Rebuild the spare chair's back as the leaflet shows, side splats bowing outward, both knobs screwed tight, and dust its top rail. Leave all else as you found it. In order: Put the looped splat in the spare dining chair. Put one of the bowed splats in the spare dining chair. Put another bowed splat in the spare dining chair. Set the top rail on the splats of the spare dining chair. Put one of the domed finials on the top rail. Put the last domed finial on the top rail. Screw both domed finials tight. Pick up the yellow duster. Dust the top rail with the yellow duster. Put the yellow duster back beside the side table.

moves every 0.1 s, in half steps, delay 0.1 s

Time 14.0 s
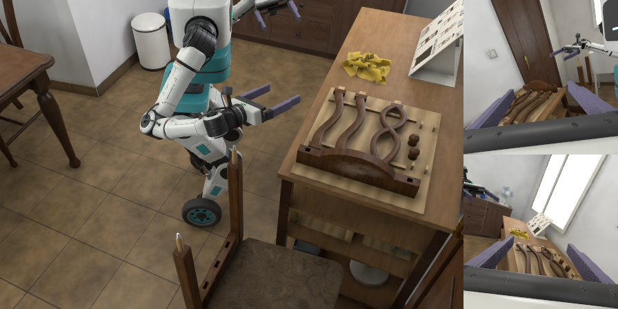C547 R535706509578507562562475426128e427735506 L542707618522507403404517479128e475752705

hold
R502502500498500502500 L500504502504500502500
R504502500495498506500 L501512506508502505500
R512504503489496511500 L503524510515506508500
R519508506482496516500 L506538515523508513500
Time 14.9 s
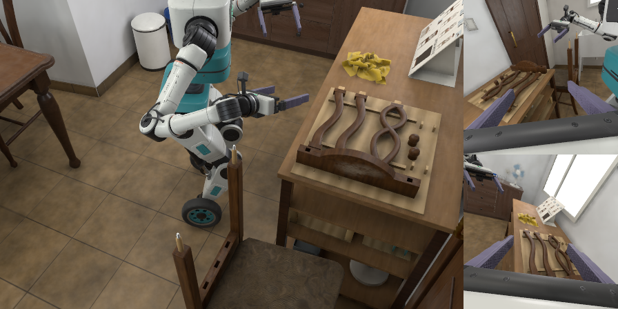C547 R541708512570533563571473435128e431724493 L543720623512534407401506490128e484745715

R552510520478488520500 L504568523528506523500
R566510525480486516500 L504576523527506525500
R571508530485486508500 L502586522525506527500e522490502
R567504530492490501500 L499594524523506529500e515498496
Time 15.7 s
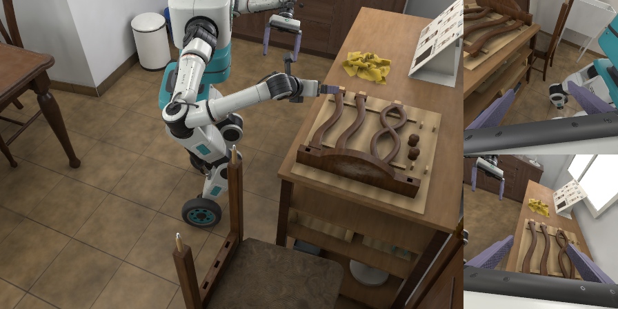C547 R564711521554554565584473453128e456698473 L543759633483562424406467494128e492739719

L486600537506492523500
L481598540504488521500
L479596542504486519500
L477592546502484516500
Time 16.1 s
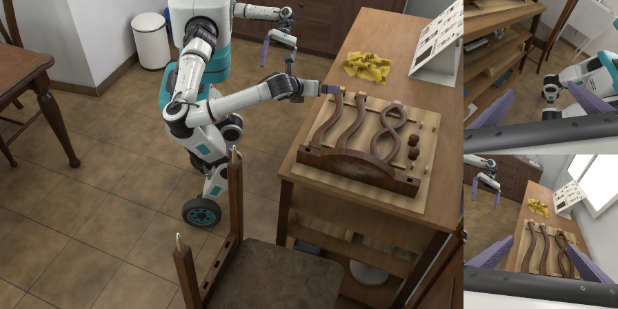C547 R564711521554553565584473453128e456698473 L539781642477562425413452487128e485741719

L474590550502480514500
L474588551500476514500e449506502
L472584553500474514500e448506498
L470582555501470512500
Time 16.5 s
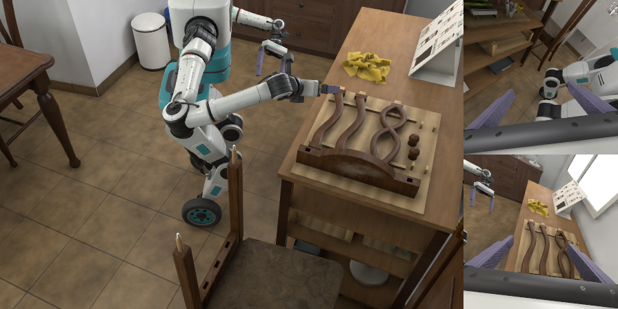C547 R564711521554553565584473453128e456698473 L533801653482559421423442474128e475742720

L472576555499466510500
L474568551499464510500
L477560548499464508500
L479552546499464506500
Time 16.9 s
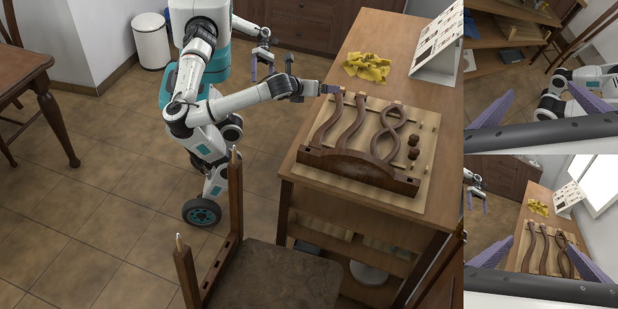C547 R564711521554553565584473453128e456698473 L527818665499557418438435456128e464742720

L481546542499464506500
L484540536499464506500
L488534535500464504500
L490530533500462504500
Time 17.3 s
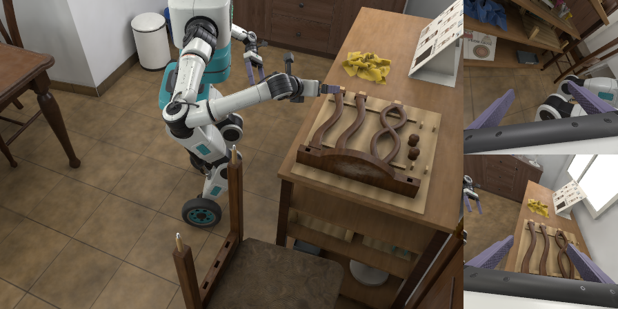C547 R564711521554553565584473453128e456698473 L523827674519556420455432442128e453743717

L493526529498462504500
L495522528498464504500
L499518526498464504500e463506468
L501514524498462504500
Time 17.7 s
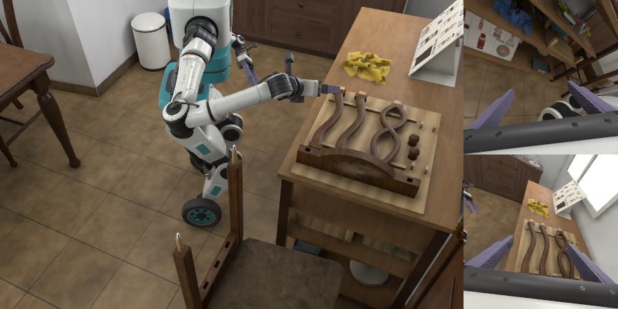C547 R564711521554553565584473453128e456698473 L522833681540556427476430433128e445743712

L504512523498462504500
L506510521496464504500
L506508515496474502500
L501504506500488500500
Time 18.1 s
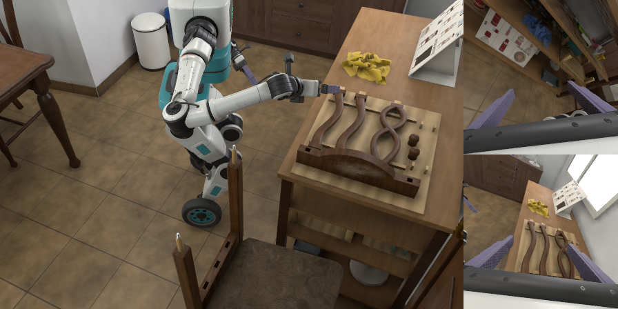C547 R564711521554553565584473453128e456698473 L522835686557555439497427431128e437744705

L500500500
hold
hold
hold
L507500507498484502500
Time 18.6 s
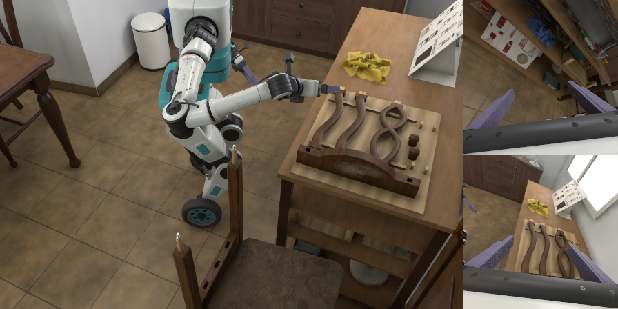C547 R564711521554553565584473453128e456698473 L523836686559555441499428431128e436744703

L513502513496468504500
L515502514494464503500
L519498514494464501500
L525496513494464503500
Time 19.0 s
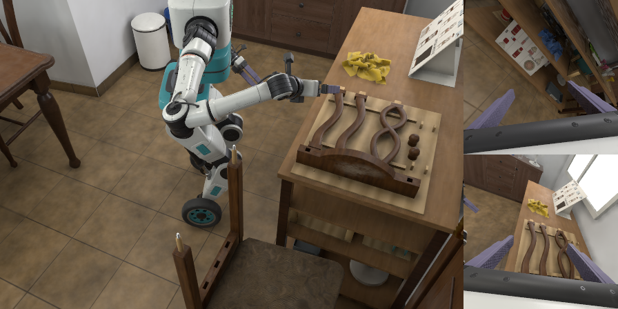C547 R564711521554553565584473453128e456698473 L526836689569555453515425435128e432745698

L527492511492462503500
L533488508492464503500
L542486507491464505500
L552482504487464507500
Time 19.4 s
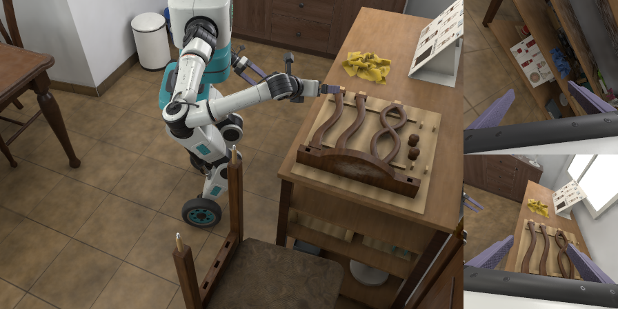C547 R564711521554553565584473453128e456698473 L532834691579555471534422447128e429745692

L558478502485468506500
L570474504487474507500
L578472503485480508500
L578472501485486508500
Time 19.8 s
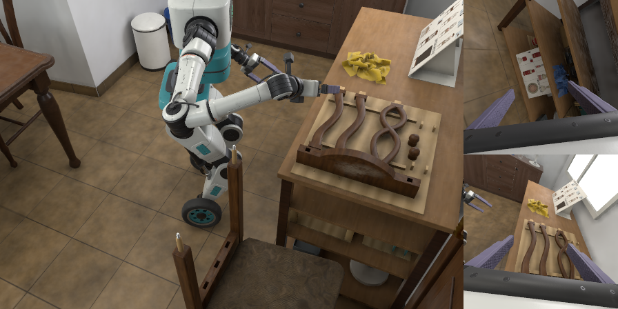C547 R564711521554553565584473453128e456698473 L547829692581557483549420465128e432744698

L574476506489494509500
L569476512493500511500
R500500500 L573470514496504514500e624440582
L576464520500506514500e620434563
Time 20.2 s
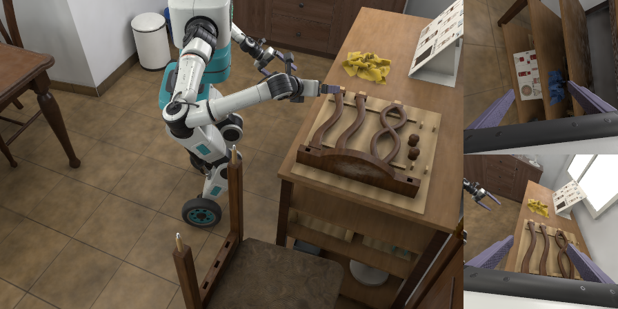C547 R564711521554553565584473453128e456698473 L564823693577561482556422474128e456734727

L572454526504506515500e611424550
L563442533510506515500e592416540
L554432536515504514500e571416532
L542422543517500512500e550418526
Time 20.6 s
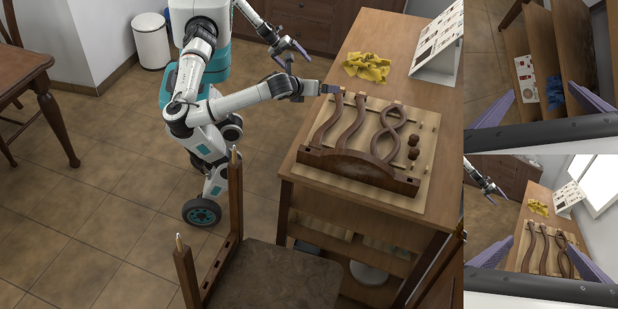C547 R564711521554553565584473453128e456698473 L579811700569570483563430467128e480718738

L529412545519498512500e528422521
L517406548523498513500
L507406549523496513500
L500406550523494511500
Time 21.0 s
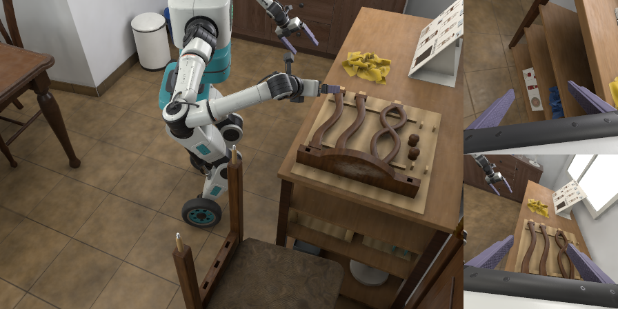C547 R564711521554553565584473453128e456698473 L585788712562579498571444457128e486698744

L494406552523492511500
L488408555523492511500
L482410558523492511500
L475410560521490510500
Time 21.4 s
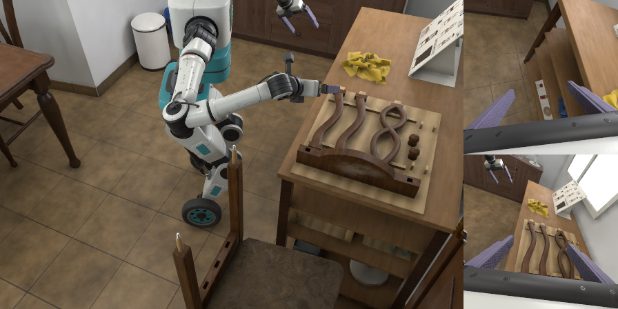C547 R564711521554553565584473453128e456698473 L582770723555582514577457452128e483691746

L469412561521488510500
L465416565521486510500
L459420566519486510500
L452422567519486512500
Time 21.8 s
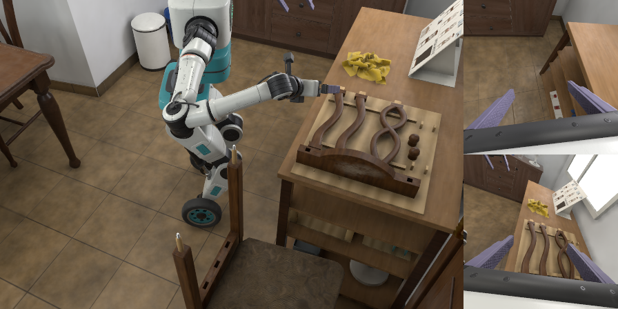C547 R564711521554553565584473453128e456698473 L574751736546583532584471454128e477684747

L451428565517484510500
L453438557515484510500
L461452546511488507500
L475468529508492505500
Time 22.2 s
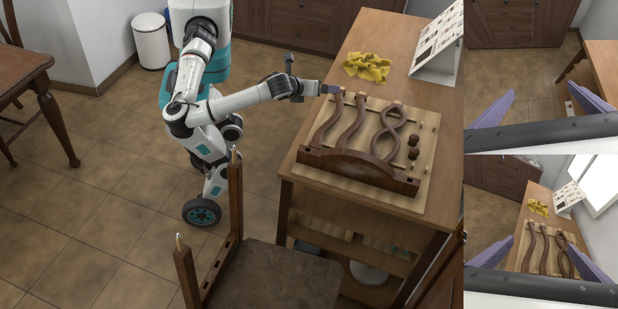C547 R564711521554553565584473453128e456698473 L564736750536581546590483461128e471679747

L486482517
L495494508502498500500
L500500502
hold
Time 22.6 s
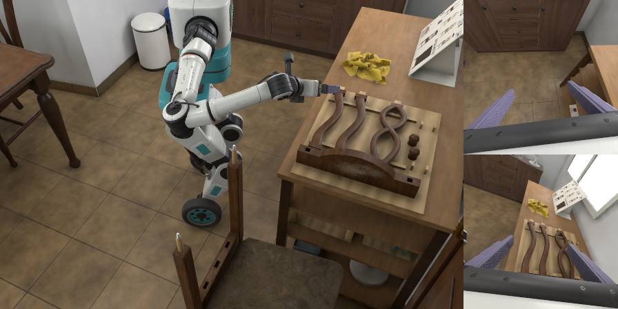C547 R564711521554553565584473453128e456698473 L561733753533580549592485463128e468677747

hold
B500500499
B500500495
B500500489
B500500483
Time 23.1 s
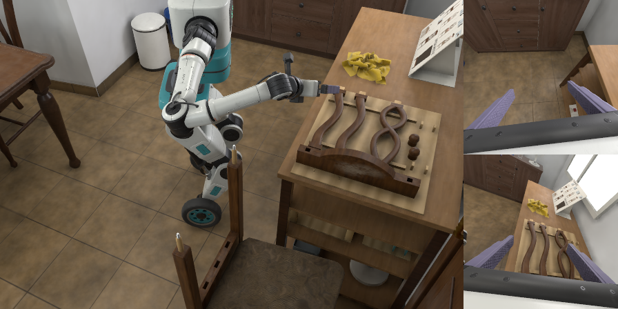C547 R563711521555553565583473452128e455698473 L562733752533580549591485462128e469677747

B500500476
L502498498 B500500470
B500500465
R498500498 B500500460
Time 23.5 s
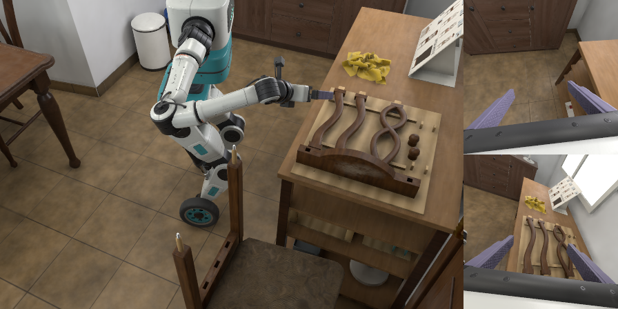C547 R557711513559553560580473446128e445698474 L572733744537580547588485456128e479677745

B500500454
L500500500 B500500449
B500500445
B500500441
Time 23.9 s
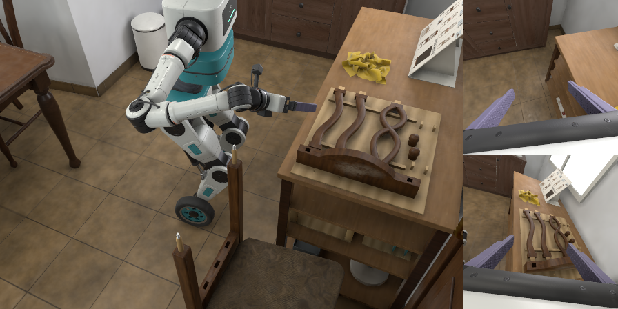C547 R542711500567553552571473436128e426698477 L590732726543580541581485444128e498677741

B500500436
L500500498 B500500432
B500500429
B500500426
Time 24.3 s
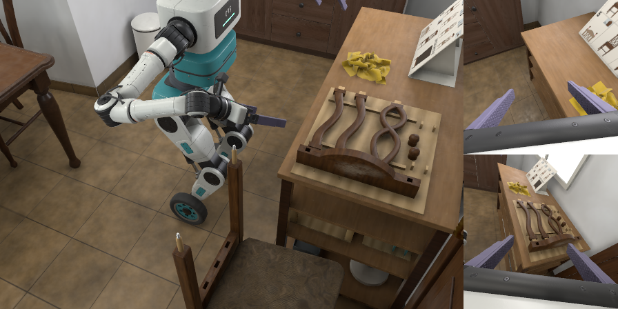C547 R519711485576553537557473423128e401698485 L610732698550580532569485429128e523677730

R498500500 B500500423
B500500421
B500500420
B500500419
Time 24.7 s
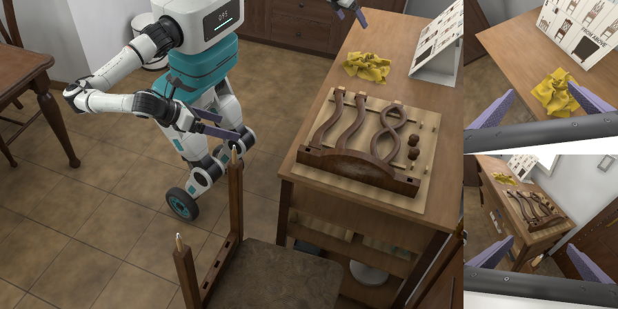C547 R487711474583553518537473411128e373698502 L627732659556580519550485415128e550677710

B500500418
B500500417
L500500498 B500500417
B500500418
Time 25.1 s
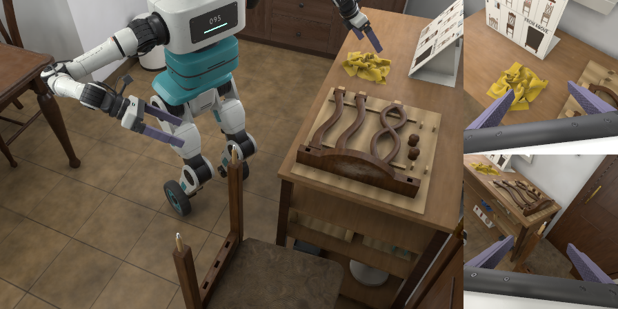C547 R451711470585553497513473405128e348698527 L634732613559581504527485405128e573677683

B500500420
B500500421
B500500423
B500500425
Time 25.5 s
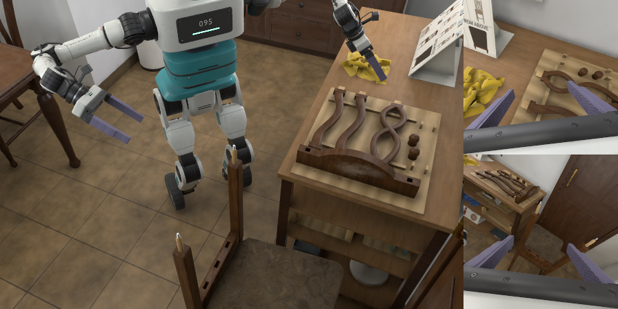C547 R417711476581553475489473404128e331698557 L629732568558580489502485401128e588678651

B500500428
L500500502 B500500431
B500500435
B500500439
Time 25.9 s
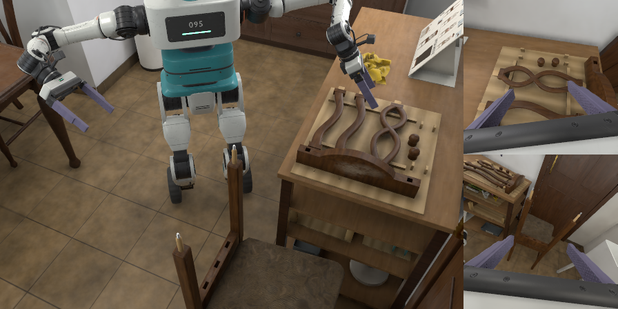C547 R388711488573553458468473409128e322698586 L615732531554580476479485403128e594678620

R502500498 L502500500 B500500443
B500500448
B500500453
B500500458
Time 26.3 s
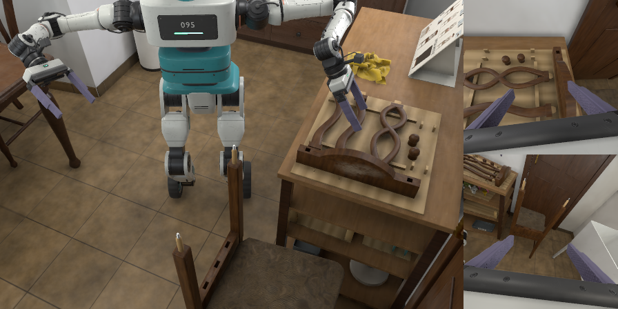C547 R367711502565553445452473417128e320698611 L599733503549580467462485409128e593677596

B500500463
B500500468
L502500502 B500500474
B500500481
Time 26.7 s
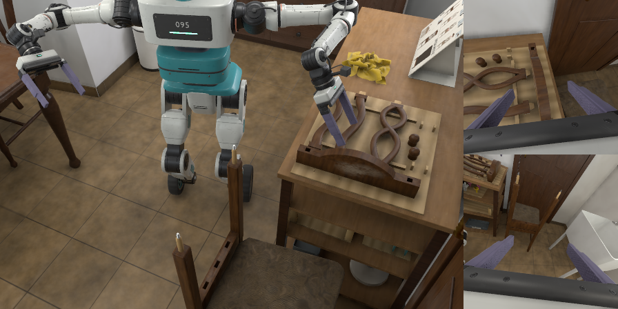C547 R355711514558553438442473423128e321698627 L585732487545580461452485414128e591677580

R502500498 B500500487
B500500493
L502500500
hold
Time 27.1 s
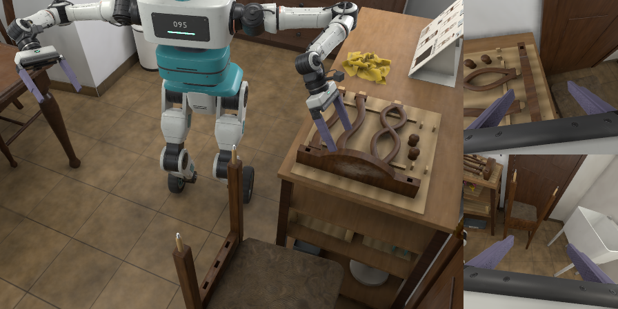C547 R351711518555553436439473426128e322698633 L580733482543580459448485416128e589677574

hold
hold
hold
B507500498
B520500494
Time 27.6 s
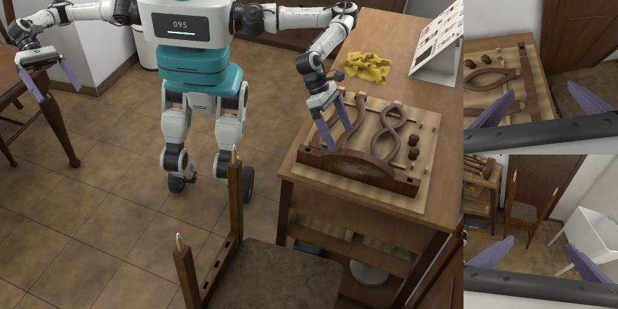C547 R351711518555553436439473425128e322698632 L580733482543580459448485416128e589677574

B534500489
B546499485
B554499482
B557499481
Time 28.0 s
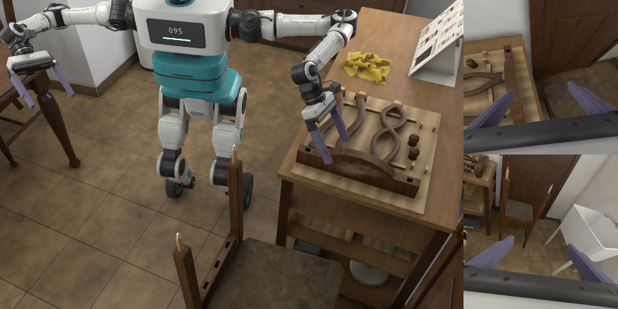C547 R346711508553553434437472427128e320698623 L573732465542580458445485418128e585677557

B556499482
B551499484
B542499486
B530500490
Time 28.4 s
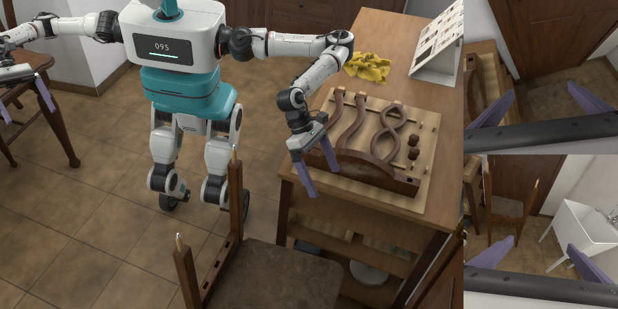C547 R334711490549553431433473431128e315698607 L559733434539580456441485421128e576677526

B516500495
B505500503
B504500516
B509500533
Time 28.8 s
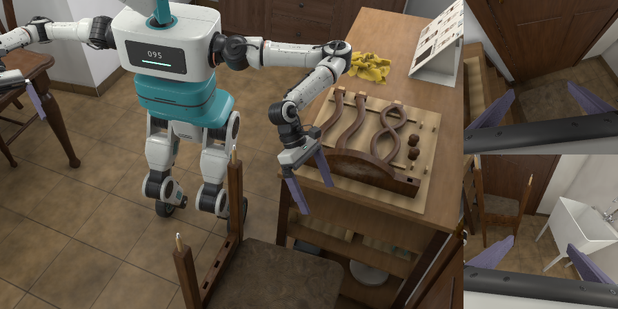C547 R330711483548553431432473432128e313698600 L554733424539580455440485422128e573677515

R501502494 L502502498 B515501548
L502502500 B519501558
R502500498 L502502502 B521501563
R502500500 B521501563
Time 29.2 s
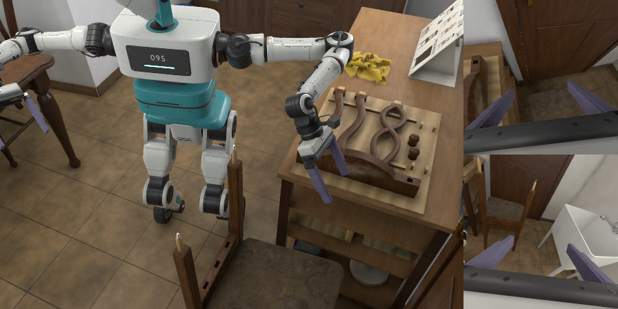C547 R341711463557553438442473423128e308698576 L572732435545580461451485414128e577677528

B519501558
B515501547
B510501533
R498498502 L498498500 B504500516
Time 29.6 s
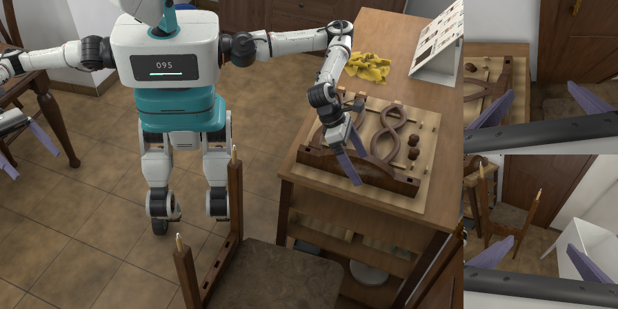C547 R360711437567554449457473414128e306697543 L591733452551580469467485407128e580676544

R496498504 L498498498
L498498498
hold
hold
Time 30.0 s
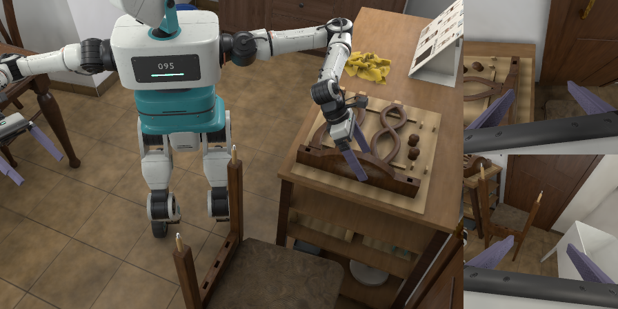C547 R362711435569553451459473413128e306698539 L593732455552580470469485406128e580677546

hold
hold
L507502509500494500500
L514502522502488498500
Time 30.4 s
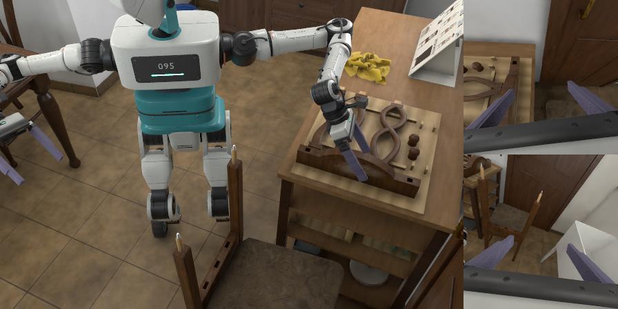C547 R362711435569553451459473413128e306698539 L593733455552580471470485406128e580677546

L526504541504480496500
L534508554504472496500
L537510562505466494500
L539510567505464494500
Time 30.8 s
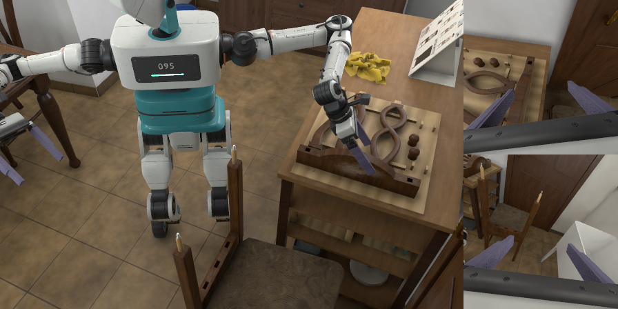C547 R362711435569553451459473413128e306698539 L600734465558580483487488402128e580675548

L539512569507466495500
L537514568507466495500
L535514566507464495500
L535516566507464495500
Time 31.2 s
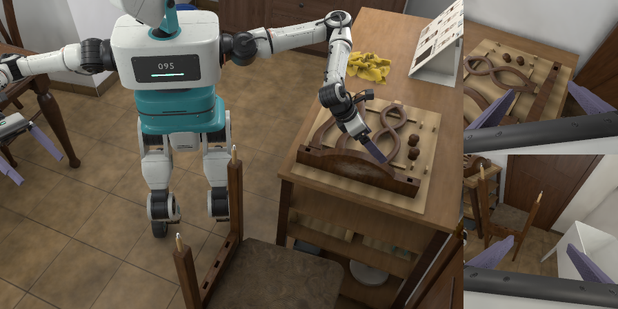C547 R362711435569553451459473413128e306698539 L608737480563577503514492401128e579673551

L533522564507466495500
L529526564509466495460
L527530563509464495460
L525532561507464495460
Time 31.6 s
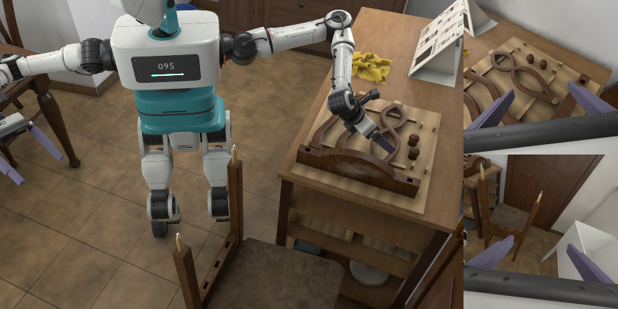C547 R362711435569553451459473413128e306698539 L615742494562574524540497408128e579672551

L523536563507466495460
L523538561509466495460
L521538561509466495464
L520538559507466495500
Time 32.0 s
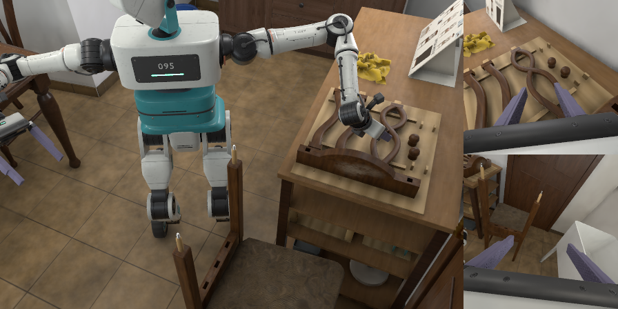C547 R362711435569553451459473413128e306698539 L621750508556570545563500422055e580674548

L516534552507470495500
L513528544507474495500
L507520531504482496500
L504512519502490498500
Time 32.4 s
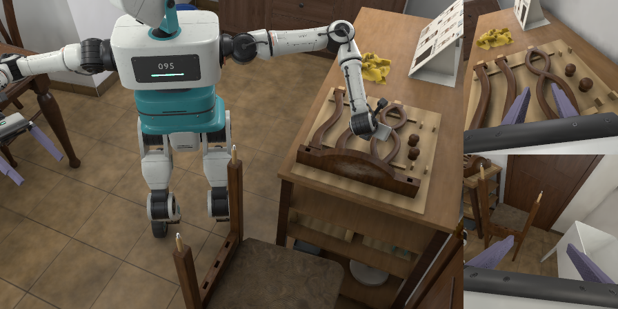C547 R362711435569553451459473413128e306698539 L624757519547565560579500438051e580678544

hold
hold
L500500500
hold
hold
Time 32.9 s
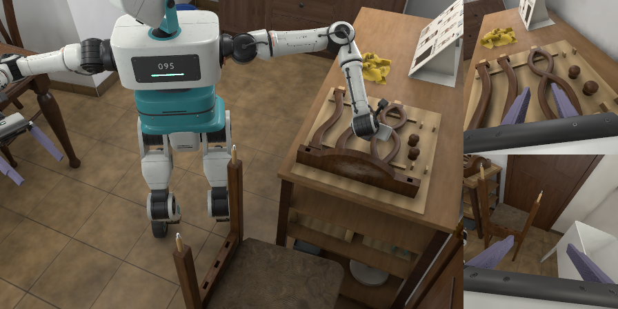C547 R362711435569553451459473413128e306698539 L624758521545564562580500441051e580679544

L502510504
L503522508
L505536511
L507546513
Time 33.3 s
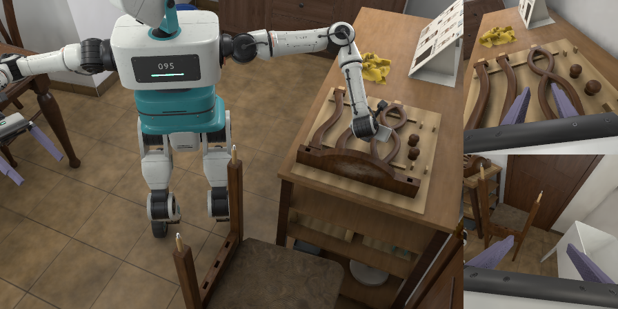C547 R362711435569553451459473413128e306698539 L625762522545564562580500441051e580679544

L507544511
L505538509
L506528505
L504518504500500500460
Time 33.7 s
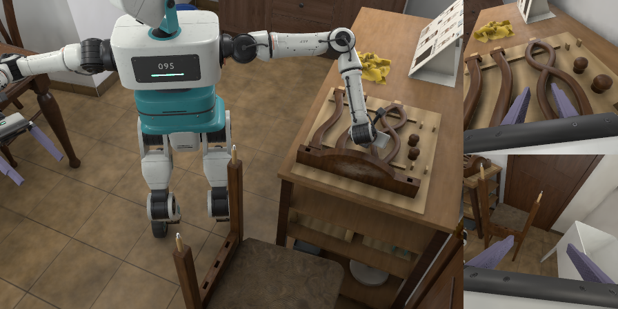C547 R362711435569553451459473413128e306698539 L626771524545564562580500441051e581682541

L502512502500500500460
L500506500500500500460
hold
L500500500500500500467
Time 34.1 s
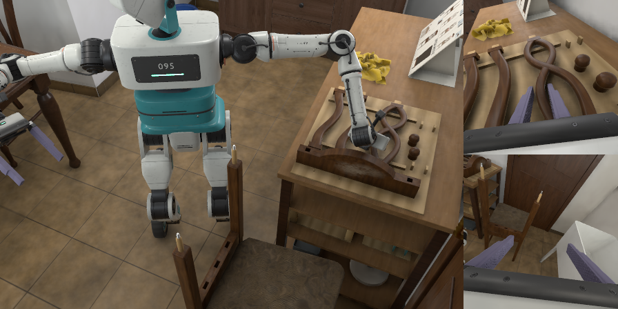C547 R362711435569553451459473413128e306698539 L627773525545564562580500441024e581683540

hold
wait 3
L500488500
L500474500
L500458500
